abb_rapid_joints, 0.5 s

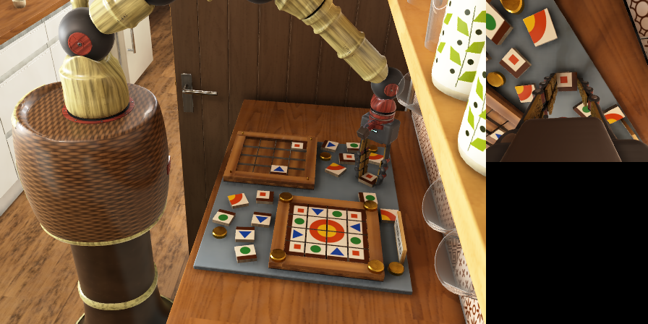R joints 1 54 24 55 0 47 -47, 775 -17 39, -1 0 -100, 71 -71 0, 45. Torso joints 417. Base. Camera 385 -1160 843, 2 83 -55, 100 -2 0
MoveAbsJ [1.4,54.2,24.0,54.9,0.0,46.9,-46.5], vmax, fine, tool0;
g_MoveTo 44.9;
Set_torso [416.6];
Set_base [0.0,0.0,0.0];

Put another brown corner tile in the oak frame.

MoveAbsJ [1.4,51.3,24.3,56.9,-0.1,47.5,-46.0], vmax, fine, tool0;
g_MoveTo 37.0;
Set_base [-0.1,-0.2,0.0];
